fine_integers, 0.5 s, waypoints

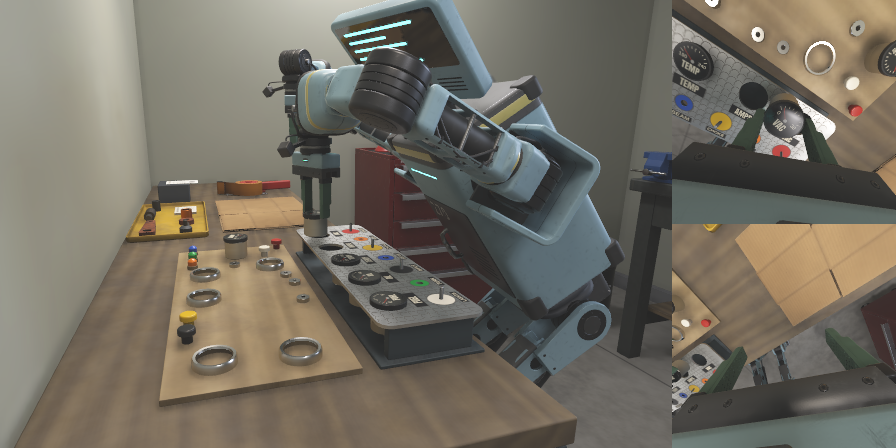R 448 -324 1077, 0 0 -100, -22 -98 0, 110. L 438 59 950, 0 1 -100, 47 -88 -1, 53. Base. Camera 544 1014 1152, -15 -96 -24, -99 15 0
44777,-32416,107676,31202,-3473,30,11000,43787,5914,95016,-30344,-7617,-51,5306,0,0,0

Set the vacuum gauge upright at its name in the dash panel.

44759,-32413,107695,31209,-3472,38,11000,42421,1237,94434,-29090,-11770,65,4168,-9,17,-1
